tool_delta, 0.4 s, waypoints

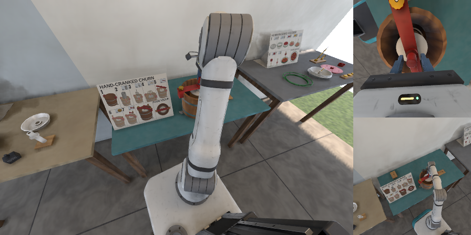R 146 415 642, 0 100 0, -18 0 98, 46. Base. Camera 1413, 0 77 64, 100 0 0

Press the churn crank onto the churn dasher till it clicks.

R501500434500522500500 B500500500
